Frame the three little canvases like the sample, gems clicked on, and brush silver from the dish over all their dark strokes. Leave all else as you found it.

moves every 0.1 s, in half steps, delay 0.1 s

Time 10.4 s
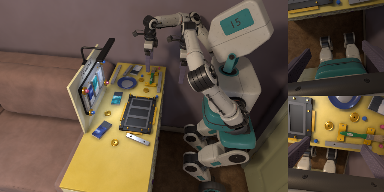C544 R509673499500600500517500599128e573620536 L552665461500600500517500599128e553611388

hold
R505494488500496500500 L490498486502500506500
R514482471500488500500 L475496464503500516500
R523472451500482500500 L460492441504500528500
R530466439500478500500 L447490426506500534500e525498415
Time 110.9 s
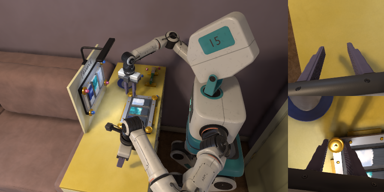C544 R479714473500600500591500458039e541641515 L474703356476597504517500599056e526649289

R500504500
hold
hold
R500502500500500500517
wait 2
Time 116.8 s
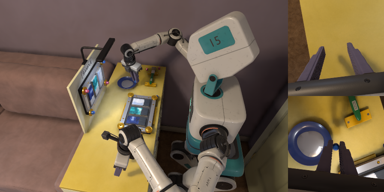C544 R487705496516597519577500436016e545636517 L472703346476597504517500599056e531653284

R471500402
R476506419
R482514445
R490510472
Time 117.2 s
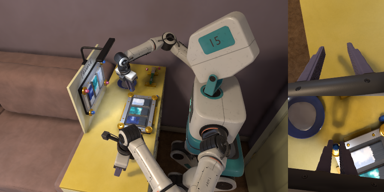C544 R480707475516597519577500436016e533636501 L472703346476597504517500599056e531653284

hold
R500500500
hold
hold
R502506501
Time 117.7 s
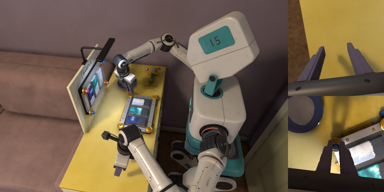C544 R479707474515597519577500436016e533636501 L472703346476597504517500599056e531653284

R502514501
R501516502
R499516502
hold
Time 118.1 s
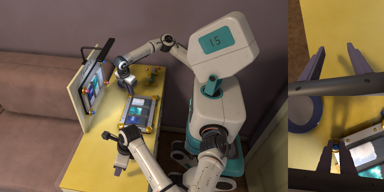C544 R480711474515597519577500436016e533638501 L472703346476597504517500599056e531653284

hold
hold
R502510501
R502520501
R503528503
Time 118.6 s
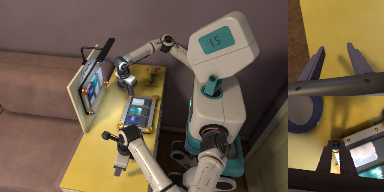C544 R480711474515597519577501436016e533638502 L472703346476597504517500599056e531653284

R503536503
R504540505
R504540505
hold
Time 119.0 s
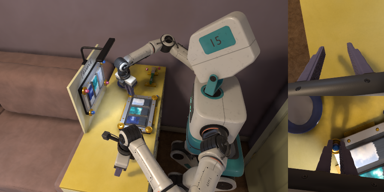C544 R480712474514597519577501436016e533639502 L472703346476597504517500599056e531653284

hold
R502524501
R500510500
R500502500
R500498500
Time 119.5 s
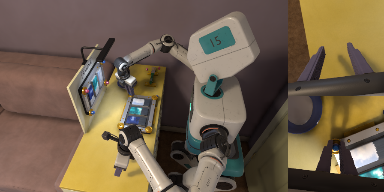C544 R480712474515597519577500436016e532639502 L472703346476597504517500599056e531653284

R500496500
hold
hold
hold
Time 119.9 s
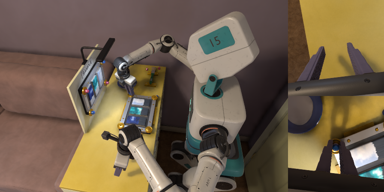C544 R480712474515597519577500436016e533638502 L472703346476597504517500599056e531653284

R500502500500500500510
hold
R500484500
R500468500499500502500
R499472496486500510500e524482526
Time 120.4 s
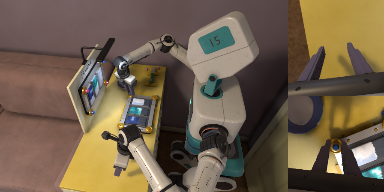C544 R480708474514597518577501436026e533637502 L472703346476597504517500599056e531653284

R497488497476500518500
R497496497475500520500
R497496497480500516500
R499496498490500509500
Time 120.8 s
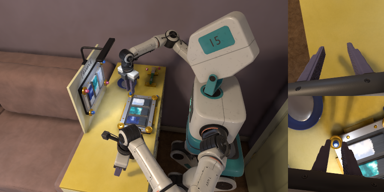C544 R479706474501600502577500436026e542636513 L472703346476597504517500598056e531653284

R499500498497500503500
hold
hold
R501500502499500498474
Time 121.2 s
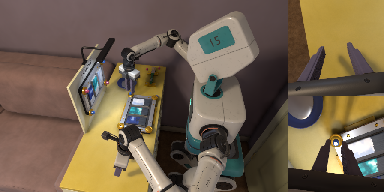C544 R479706473499600500577501436026e542637514 L472703346476597504517500599056e531653284

hold
R500500500500500500500
hold
hold
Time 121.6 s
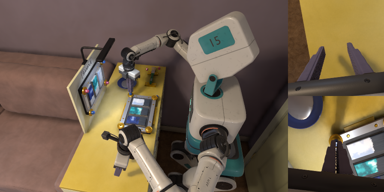C544 R479706473500600500577500436000e542637514 L472703346476597504517500599056e531653284

hold
R500502500
R500508500
R500514500
R501514502
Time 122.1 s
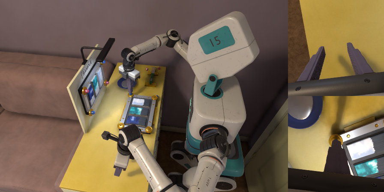C544 R479708473500600500577500436000e542637514 L472703346476597504517500599056e531653284

R501510502
R500506500
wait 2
R500514500
R500522500
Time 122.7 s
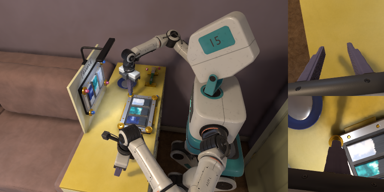C544 R479708474499600500577500436000e542638515 L472703346476597504517500599056e531653284

R500532500
R500540500
R500548500
R500556500
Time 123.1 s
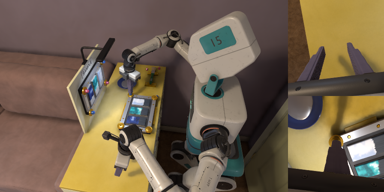C544 R479709474498600500576501436000e542638515 L473703346476597504517500598056e531653284

hold
hold
hold
R500536500
R500518500
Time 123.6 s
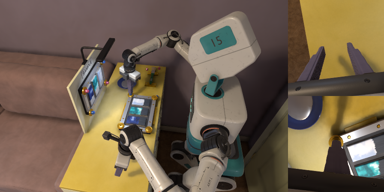C544 R479709474498600500576502436000e542638515 L473703346476597504517500599056e531653284

R500504500
R499496498
R499494498
hold
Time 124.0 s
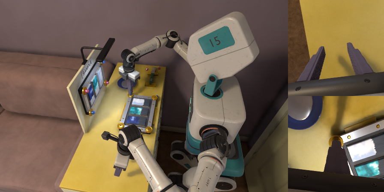C544 R479708474500600500577500436000e542638515 L472703346476597504517500599056e531653284

R500498500
hold
R500500500500500500530
hold
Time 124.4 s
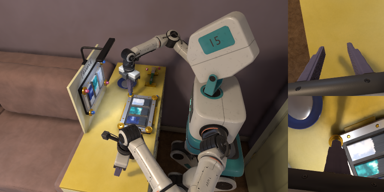C544 R479708474500600500577500436000e542638515 L472703346476597504517500599056e531653284

hold
hold
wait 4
R500502500
R500512500
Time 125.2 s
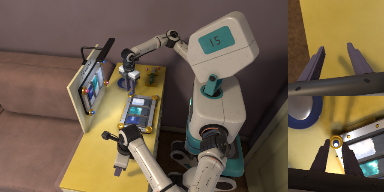C544 R479708474500600500577500436030e542638515 L472703346476597504517500599056e531653284

R500520500
R500520500
R500514500
hold
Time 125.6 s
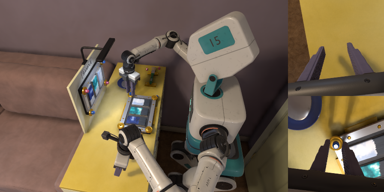C544 R479711474500600500577500436030e541639515 L472703346476597504517500599056e531653284

hold
hold
R500500500500500500470
hold
hold
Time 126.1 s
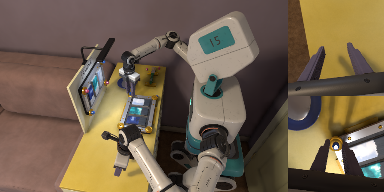C544 R479712474500600500577500436017e541639515 L472703346476597504517500599056e531653284

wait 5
R500498500
hold
hold
R500496500500500500522
hold
hold
hold
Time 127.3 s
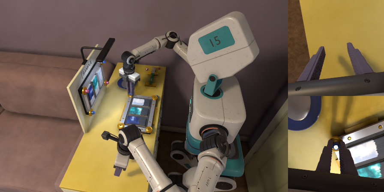C544 R479712474500600500577500436020e541639515 L472703346476597504517500599056e531653284

R500500500
hold
hold
hold
R500482500e505486494
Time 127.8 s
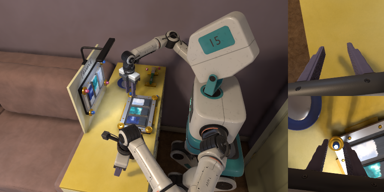C544 R479711474500600500577500436038e541639515 L472703346476597504517500599056e531653284

R506464500
R534474501500494500500
R564494504500488500500
R581502505500486500500
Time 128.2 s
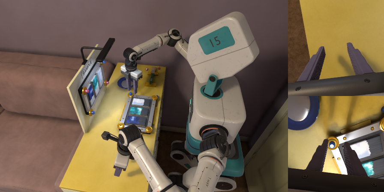C544 R484707474500600500579500438038e544636516 L472703346476597504517500599056e531653284

R587500506500484500500
R591500504500484500500
R591502504499484498500e555500538
R591504504499484498500e554502534
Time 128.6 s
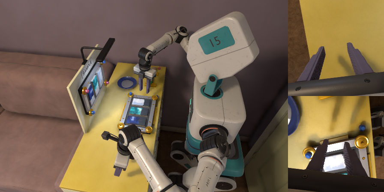C544 R506707475499600500586501449038e559636528 L472703346476597504517500598056e531653284

R587508504499486498500e551510533
R568518503499488498500
R544526502501492496500
R521518500
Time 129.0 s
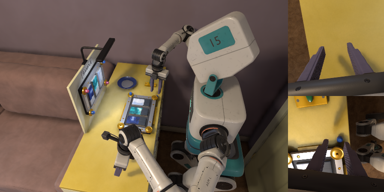C544 R521710475499600500591501458038e568639534 L472703346476597504517500599056e531653284

hold
hold
hold
R500528500
R502550499
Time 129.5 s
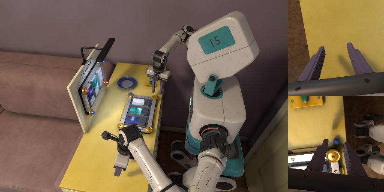C544 R521712475500600500591500458038e567640534 L472703346476597504517500599056e531653284

R502544499
R499526498
hold
R500502500
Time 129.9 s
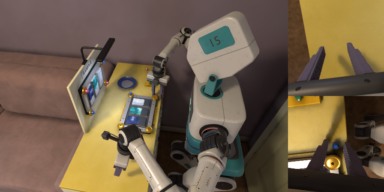C544 R522720475501600500591500458038e566643534 L472703346476597504517500599056e531653284

hold
hold
R500500500500500500462
hold
hold
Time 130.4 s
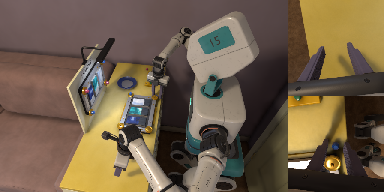C544 R522720475500600500591500458024e566643534 L472703346476597504517500599056e531653284

hold
hold
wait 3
R500464500
R498432494e513470494
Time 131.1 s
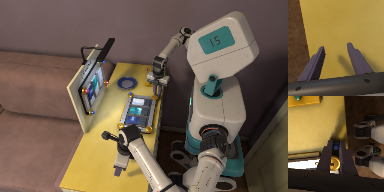C544 R522717475500600500591500458017e567642534 L472703346476597504517500599056e531653284

R495434470500496500500e491460478
R487452441500492500500e463458461
R482476418500492500500e440460445
R480494404500490500500e430466433
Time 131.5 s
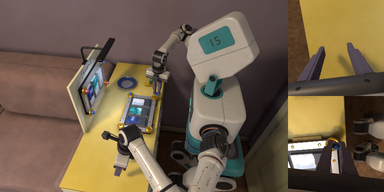C544 R520706466500600500592500461017e563635529 L472703346476597504517500599056e531653284

R481500399500488500500e430472427
R478500398498490501500e436478423
R478500398498490501500e441484419
R481502399498488501500e446490416
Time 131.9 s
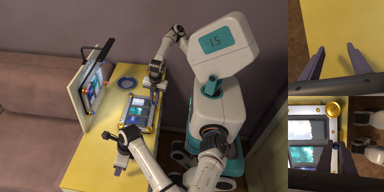C544 R514706441500600501595500469017e544627508 L472703346476597504517500599056e531653284

R478500398498488501500e452494414
R478500398498490501500e457496412
R479500400498490501500
R480502404498490501500
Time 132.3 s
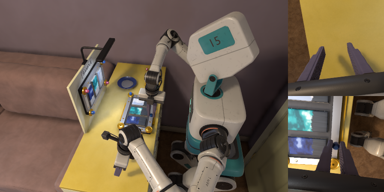C544 R509706418501600501597500478017e533627487 L472703346476597504517500599056e531653284

R483508422498492501500
R488514445499494502500
R492510473499496502500
R498504492
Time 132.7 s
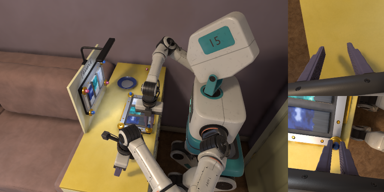C544 R506708405500600501598500483017e529629475 L472703346476597504517500599056e531653284

hold
hold
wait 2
R501506502
R499512504
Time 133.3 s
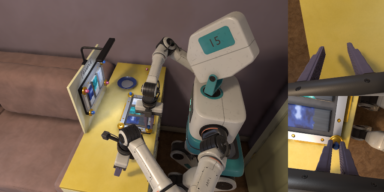C544 R506708405500600500598500483017e529629476 L472703346476597504517500599056e531653284

R499516502
R500516500
R501512502
hold
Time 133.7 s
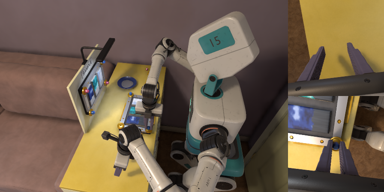C544 R506712405500600500598500483017e528630476 L472703346476597504517500599056e531653284

hold
R500502500502500499510
R500502500502500499509
R501502502500500500500
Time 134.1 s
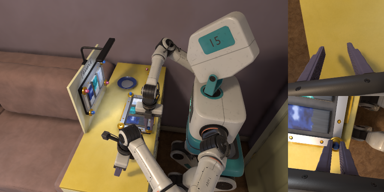C544 R506712405500600501598500483017e528630475 L472703346476597504517500599056e531653284

hold
R500488500
R499470498
R499466498
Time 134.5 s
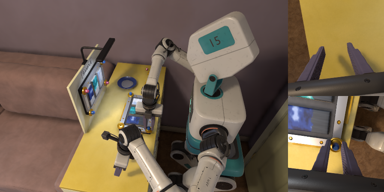C544 R507710406500600501598500483026e529629476 L472703346476597504517500599056e531653284

R499480498
R499492498
hold
hold
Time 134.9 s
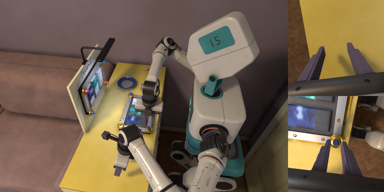C544 R506706405500600500598500483026e530629476 L472703346476597504517500599056e531653284

hold
R500500500498500501474
hold
R500500500500500500500
hold
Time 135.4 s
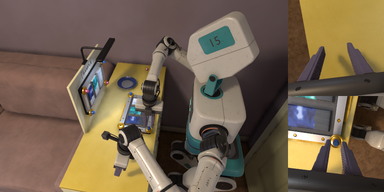C544 R506706405500600500598500483026e530629476 L472703346476597504517500599056e531653284

hold
hold
hold
hold
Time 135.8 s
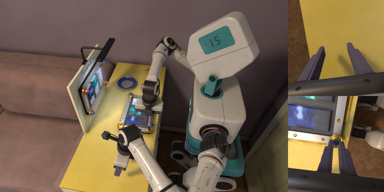C544 R506706405500600500598500483000e530629476 L472703346476597504517500599056e531653284

R500504500
R501512498
R501514498
R500512500
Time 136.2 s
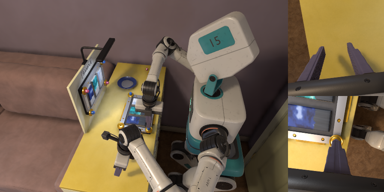C544 R507708405500600500598500483000e529629476 L472703346476597504517500599056e531653284

hold
hold
hold
R500512500
R500518500
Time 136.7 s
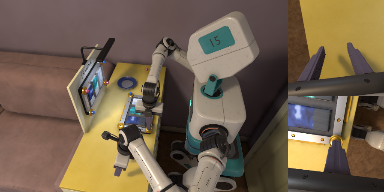C544 R507708405500600500598500483000e529630476 L472703346476597504517500599056e531653284

R501526502e499502496
R501534502
R501540502
R501546502
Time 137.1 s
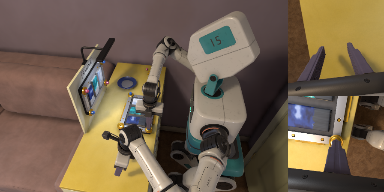C544 R507709405499600499598501482000e529629476 L472703346476597504517500599056e531653284

hold
hold
R501530502
R501514502
R501498502
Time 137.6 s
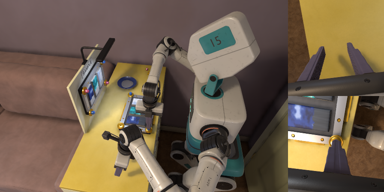C544 R507709405500600500598500482000e529629475 L472703346476597504517500599056e531654284

R501482502
R500480500
hold
hold
